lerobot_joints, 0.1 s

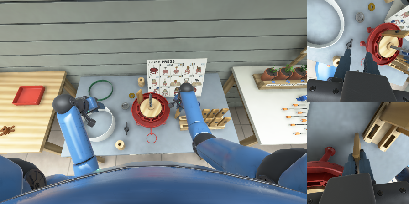R joints -3 16 66 0 -82 53, 526 -189 146, 0 0 -100, -76 -65 0, 11. L joints 19 -6 126 19 -102 9, 442 262 349, 37 -22 -90, 28 -90 33, 30. Torso joints 842. Base. Camera 95 -2 1029, 48 -2 -88, -3 -100 0
{"right_j1.pos": -3.3, "right_j2.pos": 16.2, "right_j3.pos": 66.2, "right_j4.pos": 0.0, "right_j5.pos": -82.3, "right_j6.pos": 52.7, "right_grip.pos": 12, "left_j1.pos": 18.8, "left_j2.pos": -5.5, "left_j3.pos": 126.0, "left_j4.pos": 19.4, "left_j5.pos": -102.3, "left_j6.pos": 8.7, "left_grip.pos": 31, "t1.pos": 841.6, "forward.pos": 0.0, "left.pos": 0.0, "turn_left.pos": 0.0}

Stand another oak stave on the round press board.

{"right_j1.pos": -3.4, "right_j2.pos": 15.3, "right_j3.pos": 71.5, "right_j4.pos": 0.0, "right_j5.pos": -86.7, "right_j6.pos": 52.4, "right_grip.pos": 0, "left_j1.pos": 18.8, "left_j2.pos": -5.6, "left_j3.pos": 126.1, "left_j4.pos": 19.4, "left_j5.pos": -102.3, "left_j6.pos": 8.6, "left_grip.pos": 31, "t1.pos": 841.6, "forward.pos": 0.0, "left.pos": 0.0, "turn_left.pos": 0.0}
